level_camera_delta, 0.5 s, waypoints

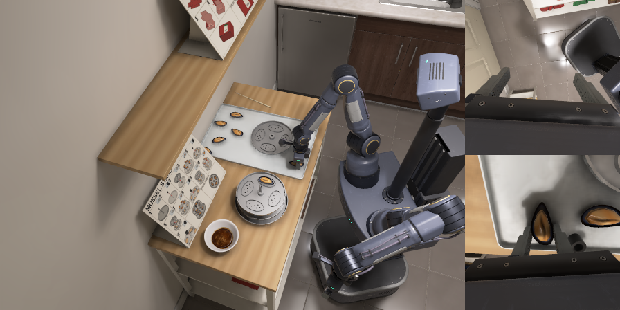R 181 1481 993, 0 100 -1, 22 1 98, 36. L 228 1322 381, -7 100 5, 57 0 82, 110. Base. Camera 1503, -8 81 58, 100 10 0

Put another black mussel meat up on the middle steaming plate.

R500473500500500500497 L500500500500500500500 B500500500
